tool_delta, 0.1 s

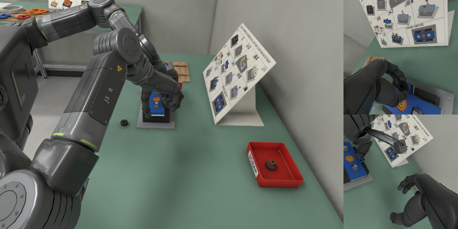R -16 369 490, 0 100 0, 86 0 50, 56, tips 15 12 125, 24 82 125, 6 82 125, -10 40 66, -21 39 59. L 3 463 714, 0 100 0, -69 0 -73, 18, tips 14 -30 124, 24 -63 125, 7 -64 125, -10 -42 56, -22 -41 51. Base. Camera 557, 3 62 79, 100 -4 0

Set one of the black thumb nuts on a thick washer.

R500500500500500500501t500500500i500500500m500500500r500500500l500500500 L501500502500500534485t505467486i497518493m499517493r500500500l501500500 B500500500
